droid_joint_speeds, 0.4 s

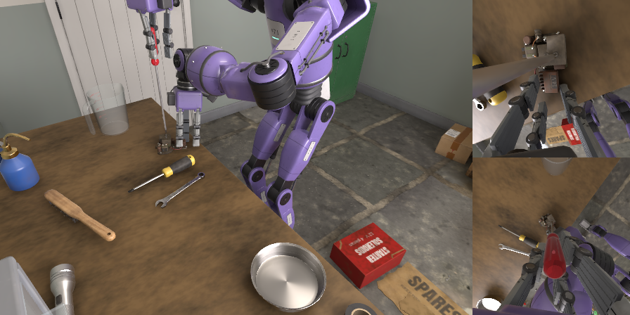R joints 135 48 -98 96 -60 79 138, 518 24 318, 0 -1 -100, -93 -36 0, 18. L joints 79 45 -74 116 -123 94 -112, 470 51 26, 19 15 -97, -31 -93 -20, 30. Torso joints 500. Camera 844 865 612, -46 -65 -60, -82 57 0

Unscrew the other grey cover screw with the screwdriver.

[-0.02, 0.00, -0.01, 0.00, -0.01, -0.01, 0.00, 1.00, 0.00, 0.00, 0.00, -0.01, 0.02, 0.00, -0.01, 0.81, 0.000]
